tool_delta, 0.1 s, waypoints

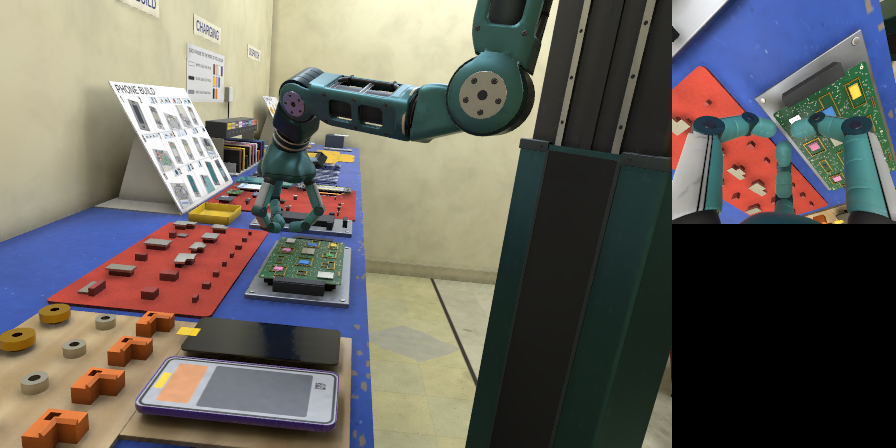R -73 223 771, 0 100 0, 42 0 -91, 20, tips 0 -19 136, 15 9 136, -16 9 136. Base. Camera 262, 2 25 97, 100 -9 0

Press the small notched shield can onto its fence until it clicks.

R471459495500500517515t500493500i507504501m494504500 B500500500
